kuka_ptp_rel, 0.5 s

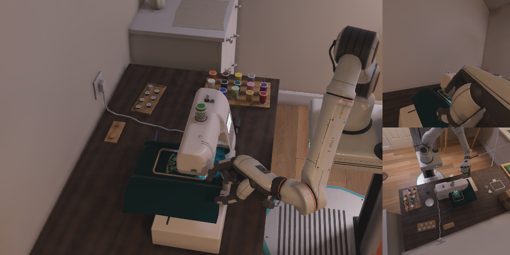R joints -73 38 106 138 -100 27, 473 412 935, 71 -2 -71, 48 -72 50, 29, tips 21 31 177, 21 102 178, 9 61 105, -14 57 94, -31 55 84. Torso joints 513. Base. Camera 372 1436 2060, 13 -75 -65, -99 -16 0

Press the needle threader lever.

PTP_REL {A1 -0.99, A2 2.25, A3 -0.63, A4 0.44, A5 -1.30, A6 2.35}
GRIP(28.9)
